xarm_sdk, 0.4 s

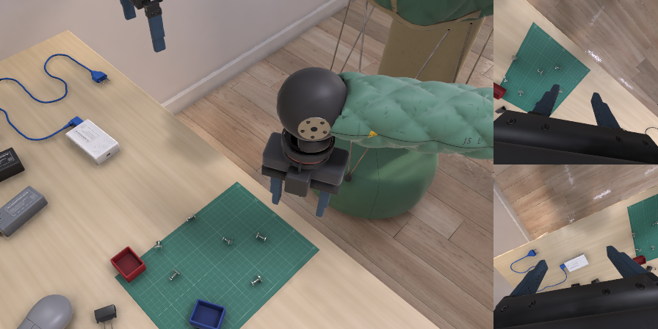R 836 6 258, 0 0 -100, 0 100 0, 110. L 793 421 160, -1 0 -100, -59 81 1, 60. Camera 1084 702 744, -35 -52 -78, -82 57 0
right.set_servo_cartesian([835.9, 6.0, 257.7, -179.8, -0.1, 180.0])
right.set_gripper_position(850)
left.set_servo_cartesian([792.8, 421.4, 159.6, 179.6, -0.2, -144.0])
left.set_gripper_position(465)

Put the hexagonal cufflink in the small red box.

right.set_servo_cartesian([835.6, 6.0, 257.5, -179.9, 0.0, 180.0])
left.set_servo_cartesian([839.5, 358.3, 138.0, 179.7, 0.2, -127.4])
left.set_gripper_position(303)
